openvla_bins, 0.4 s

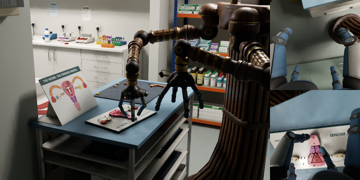R -17 140 2039, -1 96 29, -100 1 -4, 56, tips 0 -38 179, 141 0 162, 0 38 179, -141 0 162. L 216 81 1625, -1 96 29, -16 -28 95, 195, tips 0 110 179, 110 0 179, 0 -110 179, -110 0 179. Base. Camera 774, 1 -96 -29

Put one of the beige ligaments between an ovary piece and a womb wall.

119 92 175 128 137 132 36 128 135 127 128 128 128 128 122 127 128 128 128 128 128 128 128 128 128 255 128 128 128 128 128 128 128 128 128 128 128 128 128 128 128
